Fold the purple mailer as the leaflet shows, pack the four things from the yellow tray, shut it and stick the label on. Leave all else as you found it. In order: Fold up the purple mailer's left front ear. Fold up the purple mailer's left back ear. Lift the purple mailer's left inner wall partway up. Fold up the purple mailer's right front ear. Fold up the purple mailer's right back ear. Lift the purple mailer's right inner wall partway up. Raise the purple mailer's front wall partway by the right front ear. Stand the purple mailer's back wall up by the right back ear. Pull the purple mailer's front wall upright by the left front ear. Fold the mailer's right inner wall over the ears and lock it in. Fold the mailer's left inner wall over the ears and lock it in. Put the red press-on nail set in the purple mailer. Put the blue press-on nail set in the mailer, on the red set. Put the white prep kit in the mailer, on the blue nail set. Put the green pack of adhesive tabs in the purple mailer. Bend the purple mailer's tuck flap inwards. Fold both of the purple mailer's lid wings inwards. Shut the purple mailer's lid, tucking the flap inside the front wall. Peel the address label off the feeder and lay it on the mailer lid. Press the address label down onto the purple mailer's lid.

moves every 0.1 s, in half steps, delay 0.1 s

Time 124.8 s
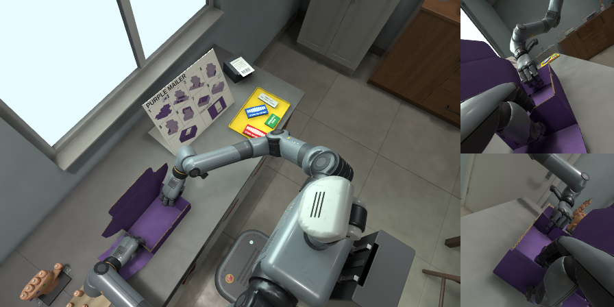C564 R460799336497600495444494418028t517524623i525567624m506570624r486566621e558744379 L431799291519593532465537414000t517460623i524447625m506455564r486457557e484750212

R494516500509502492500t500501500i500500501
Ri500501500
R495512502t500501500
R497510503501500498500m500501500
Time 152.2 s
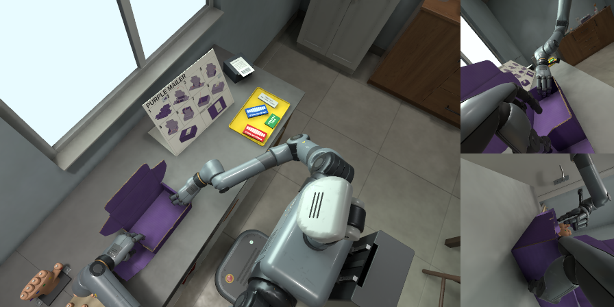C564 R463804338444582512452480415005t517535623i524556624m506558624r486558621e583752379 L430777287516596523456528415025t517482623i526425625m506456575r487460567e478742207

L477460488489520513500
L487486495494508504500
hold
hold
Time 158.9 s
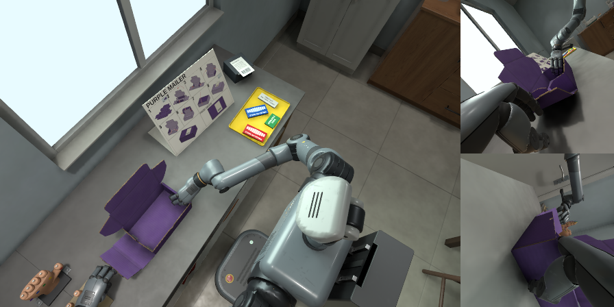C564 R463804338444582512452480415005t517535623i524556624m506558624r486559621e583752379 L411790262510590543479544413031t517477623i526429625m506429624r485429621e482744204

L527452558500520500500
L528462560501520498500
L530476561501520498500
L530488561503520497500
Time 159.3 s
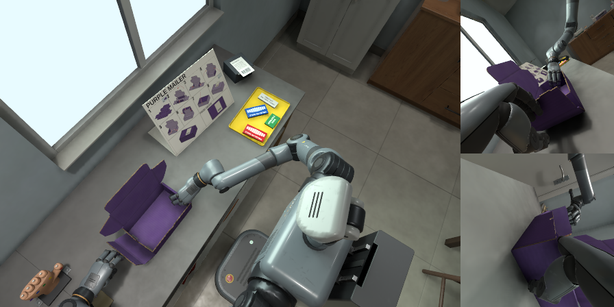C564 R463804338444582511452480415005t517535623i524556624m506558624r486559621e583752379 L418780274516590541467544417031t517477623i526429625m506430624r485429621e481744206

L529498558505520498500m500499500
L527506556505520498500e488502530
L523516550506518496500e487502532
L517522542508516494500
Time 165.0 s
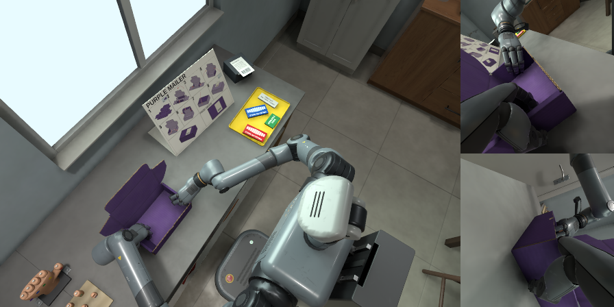C564 R463804338444582512452480415005t517535623i524556624m506558624r486559621e583752378 L432802294494600493444491417024t517472623i526431624m506431624r486432621e478747216

hold
L489522488
L489520488t501494499i500505500
L491516489t502484496i499511498m500507499r500503499
L492514491t503473490i499517495m500510497r500504499
L492512491t504469487i498521493m500512496r500505499
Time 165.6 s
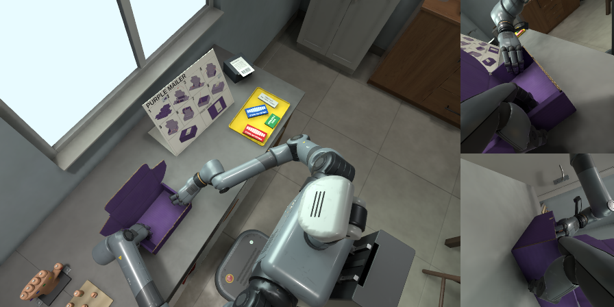C564 R463804338444582512452480415005t517535623i524556624m506558624r486559621e583752378 L432802294494600493445491417023t517470623i526431625m506431624r486432621e478747216

hold
L493510496499500497500m500510497r500505499
L496508499506500496500i499515495m500508498
L499502504513500492500t504479491i499513496r500503500
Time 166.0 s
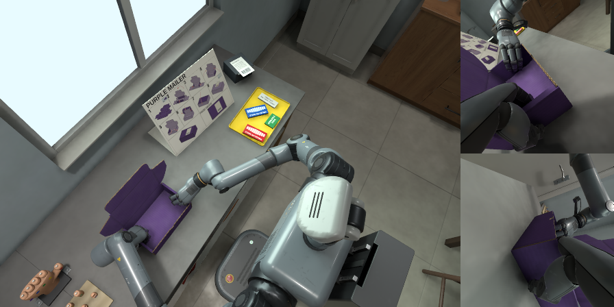C564 R463804338444582512452480415005t517535623i524555624m506558624r486559621e583752379 L430803292495600493445491417004t516460620i525440622m506439622r486437620e478747215

L497500501520500486500m500506499r500502500
R505538504 L497500501523500482500t504478490i499514495m500507498r500502500
L497500501522500484500t504476489i499516494m500508497r500503499
L497498501524500485500m500509497
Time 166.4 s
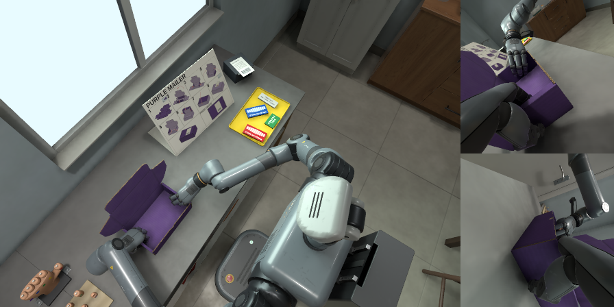C564 R463804338444582512452480415005t517535623i524556624m506558624r486559621e583752379 L430803292505600507446508416004t516460620i525440623m506439623r486438620e480748215

L496498501524500485500
L497498503517500489500r500504499
hold
hold
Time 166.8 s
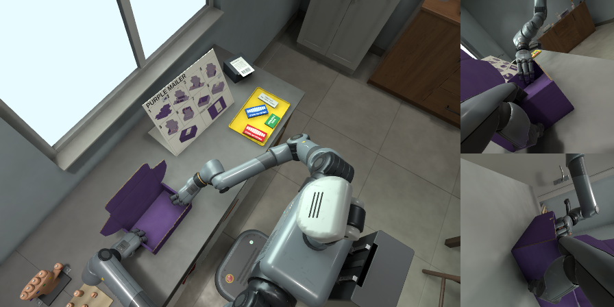C564 R463804338444582511452479415005t517535623i524556624m506558624r486559621e583751379 L430802292513597520447524419003t516459620i525440624m506439624r486438621e480749216

Lt505478490i499517493r500505498
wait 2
Lt505480492i499514495m500508497
L500502506500500500500t504487496i499510497m500505498r500504499
L500504506492500504500t503493498i500507497m500504498r500503499
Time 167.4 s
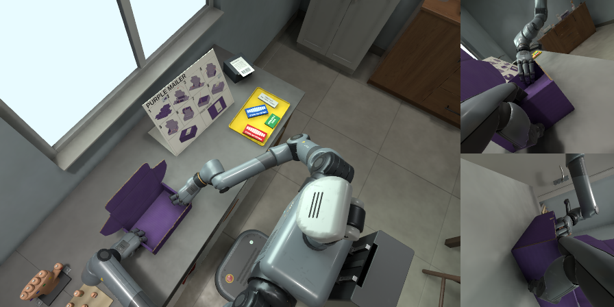C564 R463804338444582511452479415005t517535623i524556624m506558624r486559621e583751379 L430802292512597519447523419004t516460621i525440624m506440624r486438621e480749216

L500504506487500508500t502496499i500505498m500503498
L499504508483502511500t502498500i500504499r500502499
L502508507482502511500t502499500i500502499m500502499
L500510506481500513500t501499500m500501499r500501500
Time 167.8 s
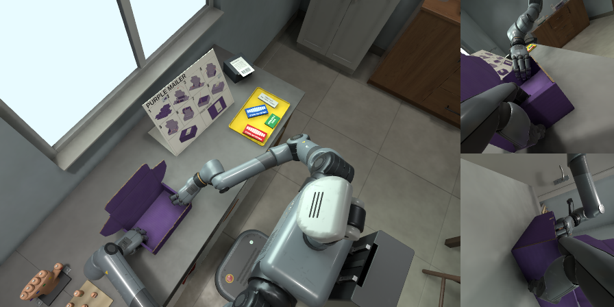C564 R463804338444582511452480415005t517535623i524556624m506558624r486559621e583752379 L431803293505600508445509417006t517463622i525441624m506440623r486440620e479748216

L498510506481500513500t501499500i500500499m500499500r500499500
L499512504479500512500t500498500i500501500m500500501
L499512504482500511500r500499501
L499508504489500507500t499498500i500501501m500501500r500499501
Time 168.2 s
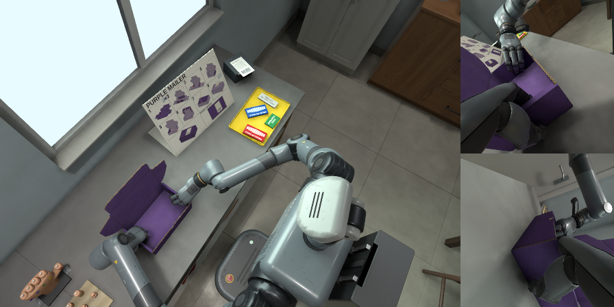C564 R463804338444582511452479415005t517535623i524556624m506558624r486559621e583752379 L431804293496600493445492417007t518464623i525440624m506440624r486439620e478747216

Li500501500
Lm500502499r500501500
Lt500497499
Lt500494498i500502499
Lt502484494i500508498m500505499r500502499
L496504501t503473488i499514495m500508497r500504499
Lt504470486i499516494m500509496
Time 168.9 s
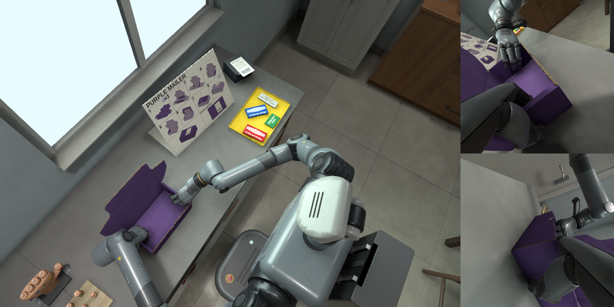C564 R463804338444582512452480415005t517535623i524556624m506558624r486559621e583752379 L431804293495600492445490417004t517462622i525442624m506441624r486441620e478747216

Lm500509496r500503499
L496504501503500497500i499516493r500504499
L496502501506500494500
L494502498514500490500
L494500498519500487500
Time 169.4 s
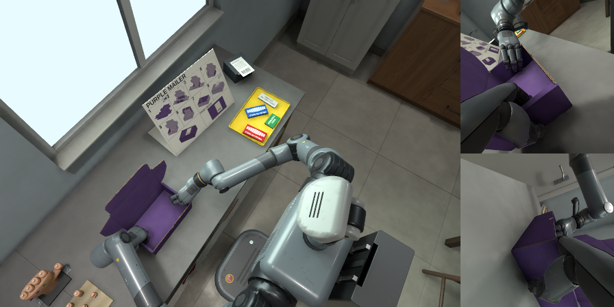C564 R463804338444582512452480415005t517535623i524556624m506558624r486559621e583752379 L431804293498600496444495417004t517461622i525442624m506441624r486441621e478747216

L494500498522500484500
L494500498522500484500
L494500498522498484500
L494500498522498484500t504473487i499517493m500510495r500506498
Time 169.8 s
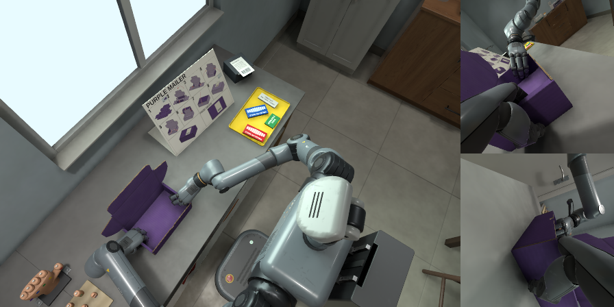C564 R463804338444582511452479415005t517535623i524556624m506558624r486559621e583752379 L430804292509599512445515418003t517460622i525441624m506441625r486440621e479748216

L496502499514500490500
hold
hold
hold
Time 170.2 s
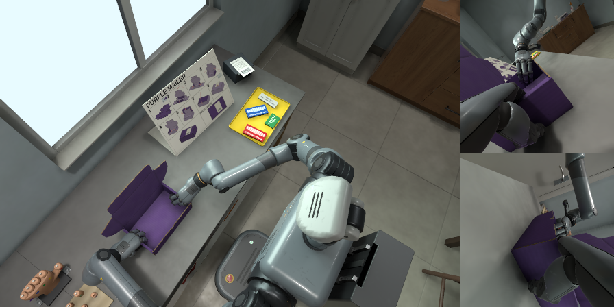C564 R463804338444582511452479415005t517535623i524556624m506558624r486559621e583752379 L430804292514597520446524419003t517460622i525441624m506440625r486440622e479749217

hold
L497498501
hold
Lt504474488m500511495r501508497
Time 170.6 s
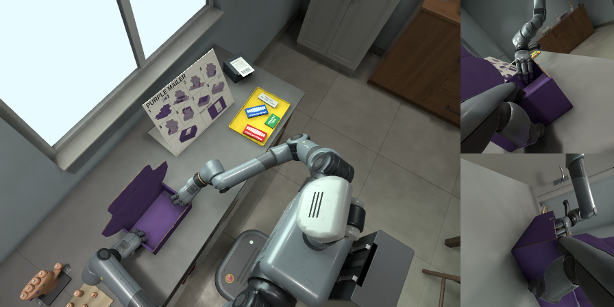C564 R463804338444582511452479415005t517535623i524556624m506558624r486559621e583752379 L430803292513597519446523419003t517460622i525441624m506441625r486440621e479749217

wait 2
L497504501t503477490i499516494m500510495r500507497
L497510501t503479491i499515494
L497514501t503481492i499514495m500509495
L497514503i499513495r500506497
